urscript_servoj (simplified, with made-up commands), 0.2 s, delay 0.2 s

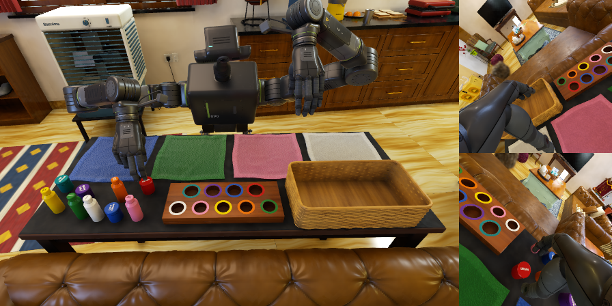R joints 138 61 -82 116 -96 84 -133, 559 -235 99, 0 0 -100, 99 15 0, 65, tips 15 7 124, 24 87 125, 6 87 125, -10 40 66, -22 39 60. L joints 159 50 -75 107 100 -107 59, 476 208 258, 0 0 -100, -100 0 0, 96, tips 15 12 123, 21 -106 124, 4 -106 125, -13 -107 122, -28 -104 102. Torso joints 38. Base. Camera 1077 21 572, -77 0 -64, 1 100 -2
right: servoj([2.4017, 1.0645, -1.4356, 2.0212, -1.6688, 1.4678, -2.3186])
right: rq_move(82)
right: set_thumb([0.015, 0.007, 0.124])
right: set_index([0.024, 0.087, 0.125])
right: set_middle([0.006, 0.087, 0.125])
right: set_ring([-0.010, 0.040, 0.066])
right: set_little([-0.022, 0.039, 0.060])
left: servoj([2.7791, 0.8683, -1.3169, 1.8675, 1.7452, -1.8707, 1.0351])
left: rq_move(0)
left: set_thumb([0.015, 0.012, 0.123])
left: set_index([0.021, -0.106, 0.124])
left: set_middle([0.004, -0.106, 0.125])
left: set_ring([-0.013, -0.107, 0.122])
left: set_little([-0.028, -0.104, 0.102])
set_torso([0.038])
set_base([0.000, 0.000, 0.0000])

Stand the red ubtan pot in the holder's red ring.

right: servoj([2.3686, 1.0806, -1.4369, 2.0445, -1.6951, 1.4425, -2.3151])
right: rq_move(144)
right: set_thumb([0.016, 0.026, 0.123])
right: set_index([0.024, 0.077, 0.126])
right: set_middle([0.006, 0.076, 0.124])
right: set_ring([-0.010, 0.041, 0.064])
right: set_little([-0.021, 0.039, 0.058])
left: servoj([2.7766, 0.8691, -1.3183, 1.8693, 1.7440, -1.8688, 1.0354])
set_base([0.000, 0.000, -0.0001])
